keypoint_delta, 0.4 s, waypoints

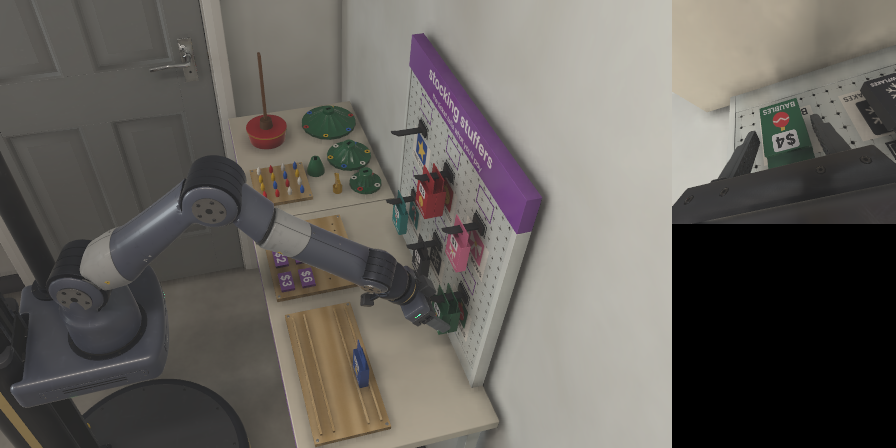R 208 1046 783, 62 77 15, -24 0 97, 72. Base. Camera 1177, 0 71 71, 100 0 0

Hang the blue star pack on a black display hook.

R486492497502497499502499499 B500500500
